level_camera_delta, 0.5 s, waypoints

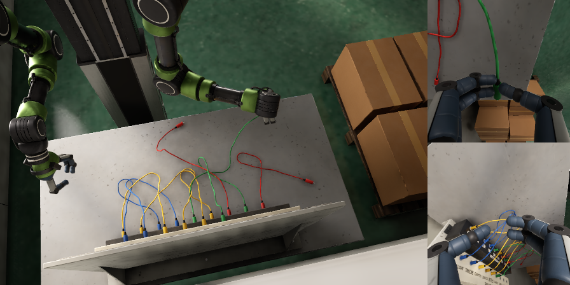R -486 1089 317, 25 97 -5, 15 1 99, 24, tips 0 -21 129, 12 20 131, -12 20 130. L 216 1164 595, 21 98 3, -10 -1 100, 3, tips 0 8 126, 12 -11 130, -12 -13 131. Base. Camera 2153, 0 93 38, 100 0 0

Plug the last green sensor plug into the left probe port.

R500500500500500500499t500500500i500500500m500500501 L455464441500550501497t500487491i500512493m500515491 B500500500
